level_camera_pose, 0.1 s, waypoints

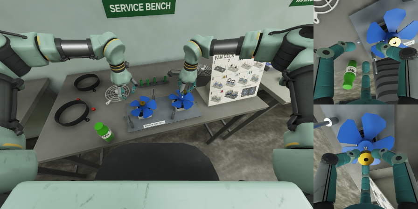R 155 430 438, 0 100 0, 51 0 86, 26, tips 0 -21 145, 18 10 146, -19 11 146. L -163 408 396, 0 100 0, 93 0 36, 48, tips 0 32 146, 28 -16 146, -28 -16 147. Base. Head 0 52. Camera 583, 0 79 62, 100 0 0
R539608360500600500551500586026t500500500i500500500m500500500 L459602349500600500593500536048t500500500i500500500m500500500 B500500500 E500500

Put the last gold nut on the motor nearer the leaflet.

R539610360500600501551499586012t500511495i483492492m517491492 Lt500499500 B500500501 E502499
